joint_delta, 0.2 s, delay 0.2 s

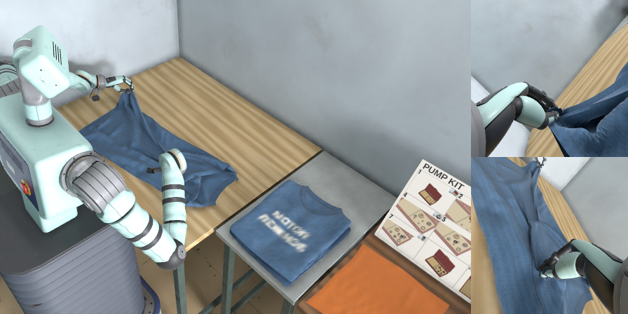R joints 21 29 -32 124 55 -96 44, 396 -88 45, 0 0 -100, 79 61 0, 0, tips 13 36 106, 19 42 106, 6 42 107. L joints 17 76 -36 88 29 13 37, 537 433 79, 56 -19 -81, -76 27 -59, 0, tips 15 -36 103, 19 -48 105, 4 -45 105. Torso joints 259. Base. Camera -218 -955 1174, 52 50 -69, 72 -69 5

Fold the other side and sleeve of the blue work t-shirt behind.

R500500500500500500500501t502524489i497486493m498490494 L460541497534484561487500t500486494i498512495m500504498 B500500500
